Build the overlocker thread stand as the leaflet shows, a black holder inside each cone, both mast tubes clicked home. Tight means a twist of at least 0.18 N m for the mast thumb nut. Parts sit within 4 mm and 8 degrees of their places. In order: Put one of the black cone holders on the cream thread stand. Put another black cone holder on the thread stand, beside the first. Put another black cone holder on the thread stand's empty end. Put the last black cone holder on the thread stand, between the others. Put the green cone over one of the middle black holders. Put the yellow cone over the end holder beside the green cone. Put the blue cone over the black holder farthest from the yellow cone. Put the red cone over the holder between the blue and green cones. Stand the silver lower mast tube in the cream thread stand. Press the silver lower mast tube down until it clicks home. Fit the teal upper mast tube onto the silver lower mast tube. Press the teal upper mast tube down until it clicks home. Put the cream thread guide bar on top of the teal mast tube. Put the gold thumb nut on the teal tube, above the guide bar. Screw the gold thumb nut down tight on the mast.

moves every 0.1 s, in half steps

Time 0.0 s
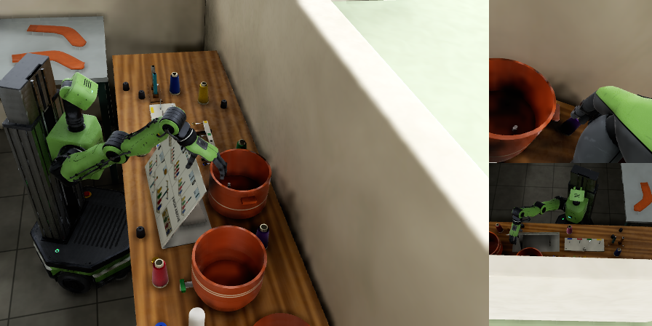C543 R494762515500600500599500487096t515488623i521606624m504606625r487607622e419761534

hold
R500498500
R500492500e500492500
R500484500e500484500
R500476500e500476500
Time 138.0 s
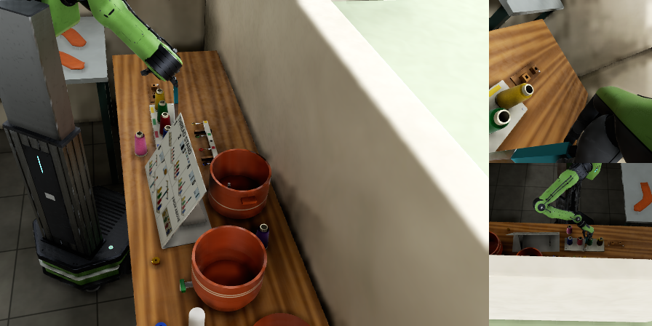C543 R454765647542590510478500598012t515525624i516558625m506545563r490542556e457688555

R498462502494518499500t500495500i499511500m500499505r500499504
R498452502494522499500t500499500m500499504r500498506
R500452502496522499500t500502500m500499507r500498506
R500462502498518498500m500501504r500500505
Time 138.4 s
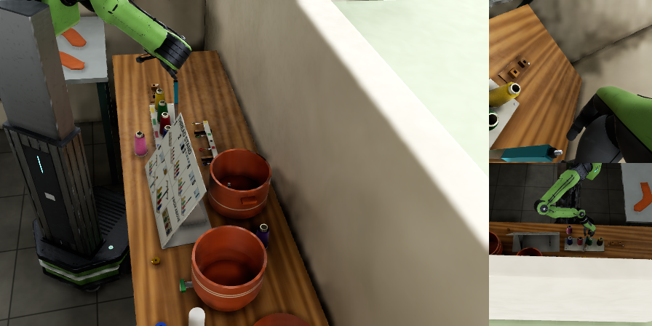C543 R454755647543590500494503600018t515523624i515568625m506544569r490540563e464681561

R500472500500514498500m500501504r500500504
R500486498m500500502
Rm500500502
R500500500m500500502
hold
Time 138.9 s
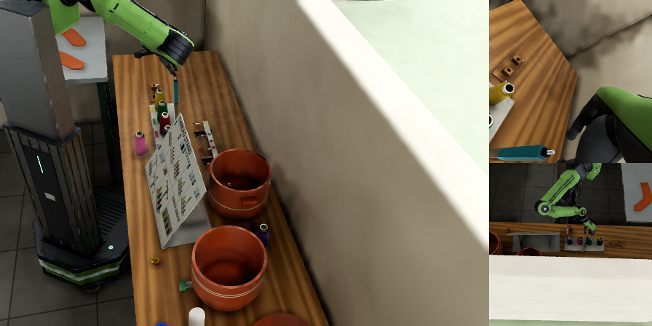C543 R454752647544590498498503600017t515524624i515569625m507544573r490540566e465679563

Ri500501500
Rt515505500i500511501m499499507r500500502
Rt539525492i501535497m498510532r500499515
Rt549544477i504556485m496552551r497525547
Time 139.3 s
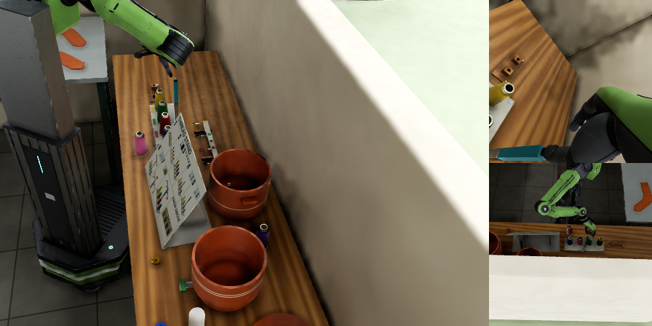C543 R454753647544590498498503600017t545539621i516594625m505548597r490538578e465679563

Rt533557462i509554477m497596528r493576546
Rt500557458i509535477m500594492r493597515
Rt489537471i507516486r496576481
Rt487516488i503508492
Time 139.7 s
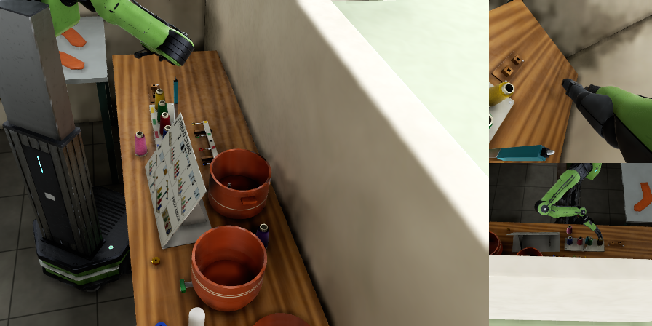C543 R454753647544590498498503600029t561602575i526641600m504650605r483639603e465679563

Rt493504499m501505495
R500504502
R505522513510496506500t496501501m500501499
R508540527518494514500t498501500
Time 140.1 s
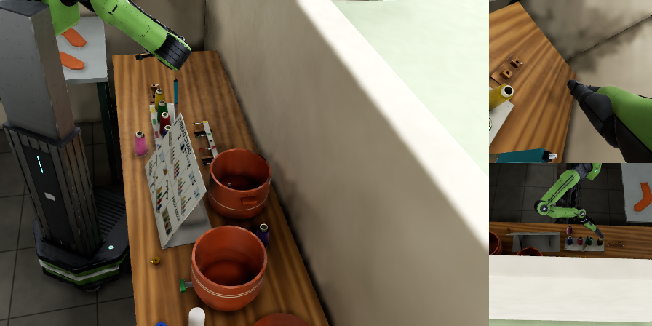C543 R455756649541591503496499600030t555604575i526644597m504653602r483644598e463682561

R507544529523492519500t501500499
R502540526523490521500t501500499
R499534523523490521500
R498528517523492521500
